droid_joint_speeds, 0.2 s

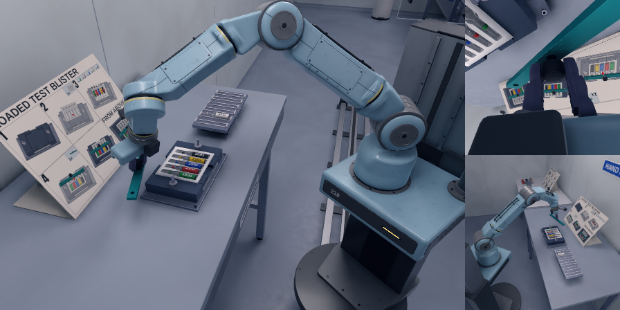R joints 40 48 25 75 -55 64 -127, 624 -334 127, 8 -27 -96, 96 27 0, 23. Torso joints 532. Base. Camera 860 365 680, -48 -64 -61, -80 60 0

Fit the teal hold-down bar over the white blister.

[0.24, -0.44, -0.13, 0.87, 0.13, -0.40, 0.74, 0.79, 0.000, 0.000, 0.000, 0.00]
